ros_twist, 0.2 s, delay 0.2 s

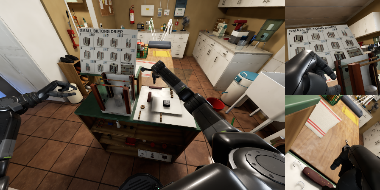R 679 -351 124, 12 -8 -99, 90 -42 14, 23, tips 15 21 125, 15 74 126, 6 43 73, -10 40 66, -22 39 59. L 580 195 238, 12 -82 -57, -59 40 -70, 4, tips 15 -33 125, 15 -61 126, 6 -44 74, -10 -40 66, -21 -39 60. Base. Head -20 42. Camera 73 -28 577, 70 -25 -67, -34 -94 0

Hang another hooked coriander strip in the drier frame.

right_twist: {linear: {x: 0.018, y: -0.052, z: -0.085}, angular: {x: 0.10, y: 0.11, z: -0.04}}
right_gripper: {position: 0.023}
right_thumb: {thumb_x: 0.000, thumb_y: 0.000, thumb_z: 0.000}
right_index: {index_x: 0.000, index_y: 0.000, index_z: 0.000}
right_middle: {middle_x: 0.000, middle_y: 0.000, middle_z: 0.000}
right_ring: {ring_x: 0.000, ring_y: 0.000, ring_z: 0.000}
right_little: {little_x: 0.000, little_y: 0.000, little_z: 0.000}
left_twist: {linear: {x: 0.001, y: -0.002, z: 0.000}, angular: {x: 0.00, y: 0.00, z: 0.00}}
left_gripper: {position: 0.004}
left_thumb: {thumb_x: 0.000, thumb_y: 0.000, thumb_z: 0.000}
left_index: {index_x: 0.000, index_y: 0.000, index_z: 0.000}
left_middle: {middle_x: 0.000, middle_y: 0.000, middle_z: 0.000}
left_ring: {ring_x: 0.000, ring_y: 0.000, ring_z: 0.000}
left_little: {little_x: 0.000, little_y: 0.000, little_z: 0.000}
cmd_vel: {linear: {x: 0.000, y: 0.000}, angular: {z: 0.00}}
head: {pan: 0.00, tilt: 0.00}
